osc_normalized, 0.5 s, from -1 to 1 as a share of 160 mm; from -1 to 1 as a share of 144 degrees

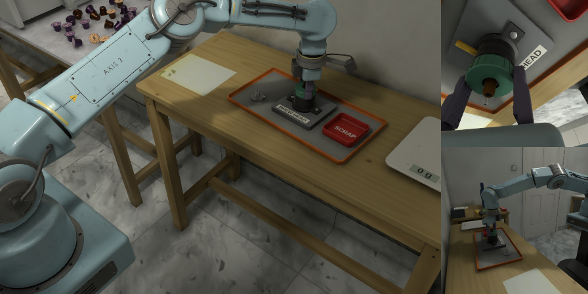R 744 -127 79, 0 0 -100, -72 -69 0, 53. Base. Camera -9 -534 698, 53 50 -68, 65 -76 -6

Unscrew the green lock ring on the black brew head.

[0.085, -0.048, 0.001, 0.000, -0.002, 0.230, -0.19, 0.000, 0.000, 0.000]
